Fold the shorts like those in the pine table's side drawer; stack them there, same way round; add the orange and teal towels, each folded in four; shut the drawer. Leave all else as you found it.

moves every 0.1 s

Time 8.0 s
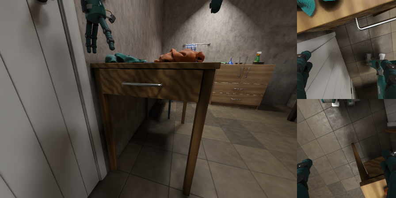C519 R548470304500600500419500559126t500425646i512574647m488574647e601426253 L451484359499600500581501441126t500575645i512426647m488426647e515437320 E537519

hold
R500498500 L500499500
R500495500e501503503 L500495500e500502502
R500490499e501503505 L500490500e499502503
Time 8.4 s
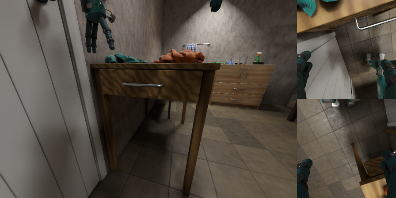C519 R547469303500600500419500559126t500425646i512574647m488574647e601427253 L451484359499600500581501441126t500575645i512426647m488426647e515439321 E537519

R500486500e500499504 L500485500e499497502
R500482500e499494503 L500482499e498493501
R499477500e497490503 L499478500e497489501
R499474500501500500500e496488502 L499474500501500500500e497486501
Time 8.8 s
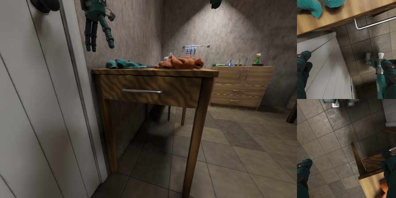C519 R547468303500600500419500559126t500425646i512574647m488574647e600432255 L451483359499600500581501441126t500575645i512426647m488426647e514443321 E537519

R500479500e497488501 L500478500e497487500
R501483500e498488501 L500483500e498488500
R500482500e497486501 L500482500e497486500
R500479500e497485501 L500479500e497484500
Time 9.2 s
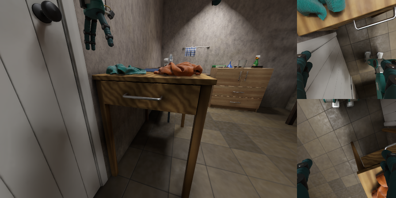C519 R547467303500600501419499559126t500425646i512574647m488574647e599435254 L451481358499600501581501441126t500575645i512426647m488426647e512445321 E537519

R500478500500500499500e497484500 L500478500e497484499
R500480500e497483500 L501480500e497484499
R500480500e497483499 L500480500500500499500e497483499
R500481500e498485499 L500481500e497484499
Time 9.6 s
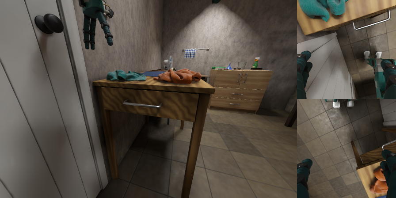C519 R547466302501600501419500559126t500425646i512574647m488574647e597436254 L451481358500600501581500441126t500575645i512426647m488426647e511446320 E537519

R500482500e498485499 L500482500e498485499
R500479500e497482499 L500479500e498483498
R500479500e497482498 L500478500e498481498
R500479500e497483499 L500480500e497483498
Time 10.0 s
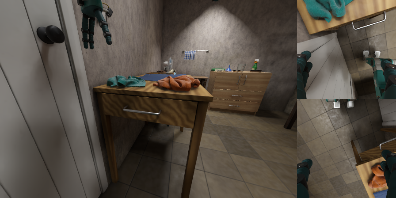C519 R546466302501600501419500559126t500425646i512574647m488574647e596436253 L450480357500600501581500441126t500575645i512426647m488426647e509446318 E537519

R500479500e497482498 L500479500e497482497
R499478499e497480497 L500478500e497481496
R499477499e496479496 L500477500501500500500e496480496
R500476500501500500500e496478496 L500477500e496479495
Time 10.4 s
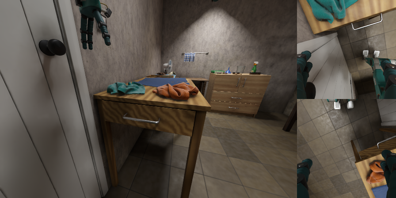C519 R545466300501600501419500559126t500425646i512574647m488574647e593439250 L449481356500600501581501441126t500575645i512426647m488426647e507450316 E537519

R500476500e495477495 L499476499e495478494
R500477499e494477494 L499476499e494477494
R499478499e493478494 L500478500e494478493
R500479500e492479494 L500479500e493480493
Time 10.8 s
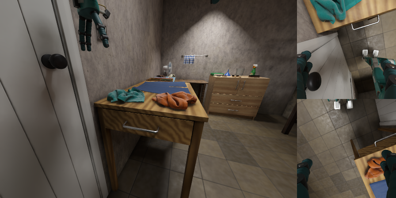C519 R544468299501600502419500559126t500425646i512574647m488574647e590441247 L448483354500600501581501441126t500575645i512426647m488426647e504452312 E537519

R500480500e491480493 L500480500e492482492
R500481500e490480492 L500481500e491482490
R500484501e488482491 L500484500e490484489
R501489501e487486490 L500489501e489487488
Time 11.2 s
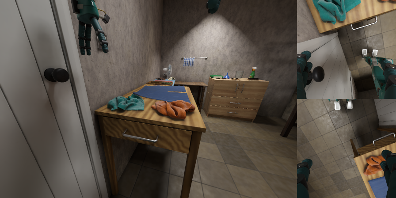C519 R543473298501600502419500559126t500425646i512574647m488574647e585446242 L447488354500600501581501441126t500575645i512426647m488426647e500457307 E537519

R501495501499500500500e489493493 L501494501499500501500e490495491
R501501502499500501500e493502499 L501499501e494503497
R502505502499500501500e499507503 L501504501499500501500e499508502
L501500501
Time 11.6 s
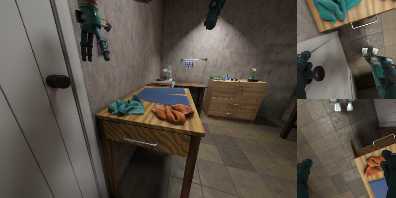C519 R544479299500600500419500559126t500425646i512574647m488574647e582450241 L448493354498600499581501441126t500575645i512426647m488426647e497462304 E537519

hold
hold
hold
B500499501
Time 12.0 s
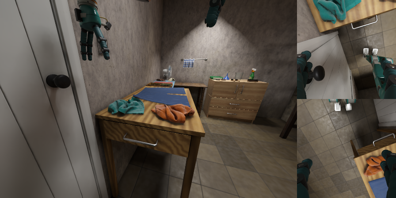C519 R544478298500600500419500559126t500425646i512574647m488574647e582450241 L448493354499600500581501441126t500575645i512426647m488426647e497462304 E537519

B501496504
B503492507
B505487511
B507482515
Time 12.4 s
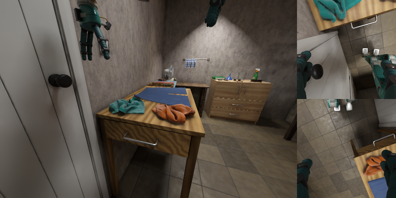C519 R544478298500600500419500559126t500425646i512574647m488574647e582450240 L448493354499600500581501441126t500575645i512426647m488426647e497462305 E537519

L501499500 B508478519
R501499500 B509475523
B511472526
B512469528
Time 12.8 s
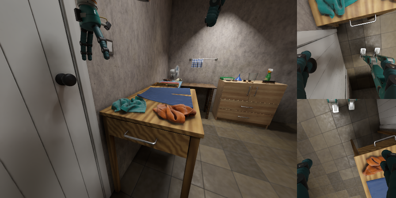C519 R544478299500600500419500559126t500425646i512574647m488574647e581449240 L448492354499600500581501441126t500575645i512426647m488426647e496462305 E537519

B513466529
B513465531
B514464533
B515463533
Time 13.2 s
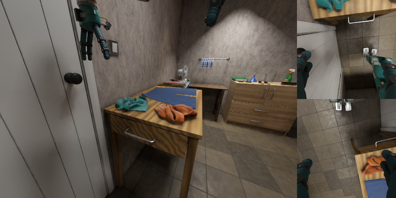C519 R544478298500600501419500559126t500425646i512574647m488574647e580449240 L448492354499600500581501441126t500575645i512426647m488426647e496462305 E537519

B515462533
B514462533
B514463533
B513465532
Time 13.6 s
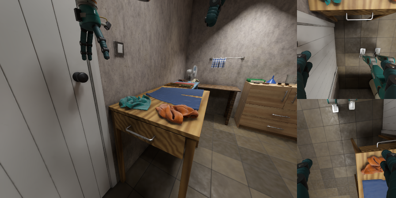C519 R544478298500600501419500559126t500425646i512574647m488574647e580449240 L448492354499600500581501441126t500575645i512426647m488426647e496462305 E537519

B513467530
B512470527
B511473524
B509476522
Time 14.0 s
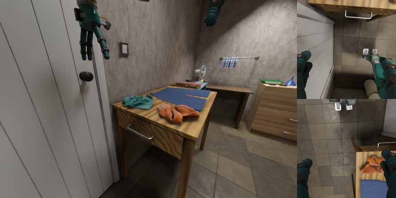C519 R544478299500600501419500559126t500425646i512574647m488574647e581449240 L448492354499600500581501441126t500575645i512426647m488426647e496461305 E537519

B507479519
B506483515
B505487511
B503491507
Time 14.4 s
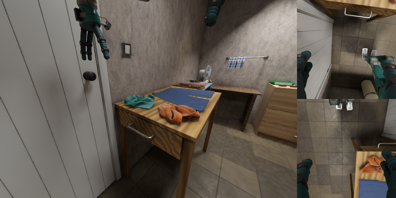C519 R544478298500600501419500559126t500425646i512574647m488574647e581449241 L448492354499600500581501441126t500575645i512426647m488426647e496461305 E537519

B501496504
hold
hold
hold
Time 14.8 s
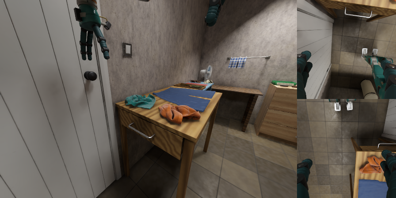C519 R544477298500600501419500559126t500425646i512574647m488574647e582449241 L448492354499600500581501441126t500575645i512426647m488426647e497461304 E537519

hold
hold
hold
hold
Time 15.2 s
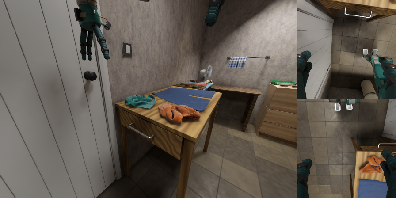C519 R544478298500600501419500559126t500425646i512574647m488574647e582449241 L448492354499600500581501441126t500575645i512426647m488426647e497461304 E537519

B500500501
B502497506
B504493515
B507490524
